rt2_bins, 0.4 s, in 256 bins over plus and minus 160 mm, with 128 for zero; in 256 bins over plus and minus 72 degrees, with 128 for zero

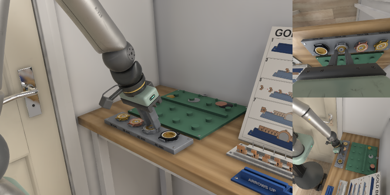R 485 46 31, 38 -1 -93, 1 100 0, 22. Camera -36 -548 404, 61 71 -35, 73 -67 -9

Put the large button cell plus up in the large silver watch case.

0 128 128 132 128 131 128 241
